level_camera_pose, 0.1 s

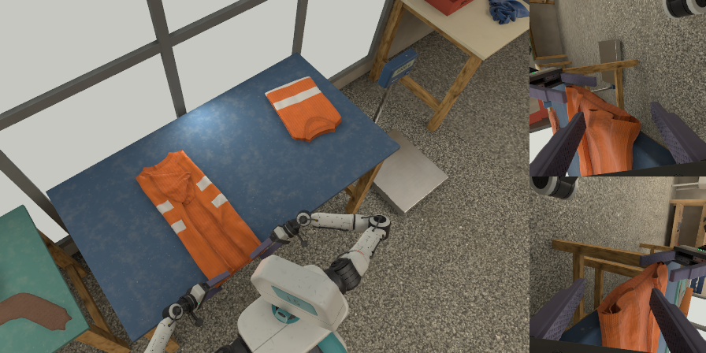R 18 1687 560, -73 50 -47, -44 -86 -24, 89. L -128 1686 451, 64 50 58, -35 87 -36, 89. Base. Camera 1684, 2 87 49, 100 -3 0
R504922390427550453456414476089 L468921363564550558465587464089 B500500500

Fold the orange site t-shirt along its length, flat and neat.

R503922389 L469921364
